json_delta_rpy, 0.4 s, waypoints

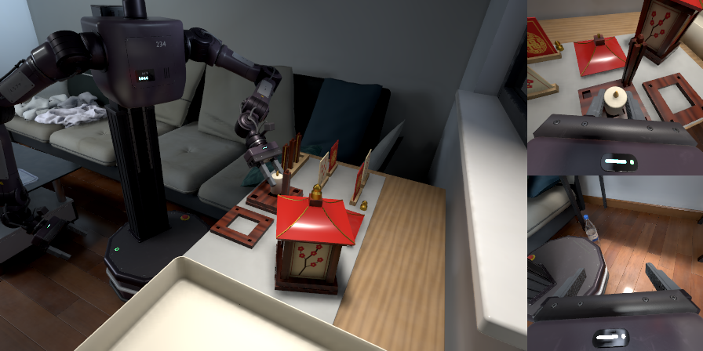R 102 -365 523, 58 58 -57, 71 -71 0, 110. L 619 121 846, 79 -6 -61, -8 -100 0, 35. Base. Camera 1162 -515 1338, -60 63 -50, 70 71 5

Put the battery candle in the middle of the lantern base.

{"right": {"position": {"x": 0.0, "y": -0.1, "z": -0.1}}, "left": {"position": {"x": 0.2, "y": -0.8, "z": -11.6}, "grip": 0.00}, "base": {"forward": -0.1, "left": -0.3, "turn_left": 0.0}}
